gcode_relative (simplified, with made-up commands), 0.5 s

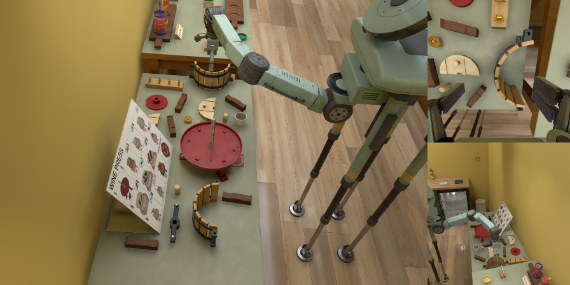R 721 -367 173, 0 0 -100, -1 -100 0, 120. Base. Camera 739 1049 1180, -3 -67 -74, -100 -3 6

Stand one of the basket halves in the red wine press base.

G91 G1 X-3.9 Y5.9 Z0.1 A0.0 B0.0 C0.0 S79.9
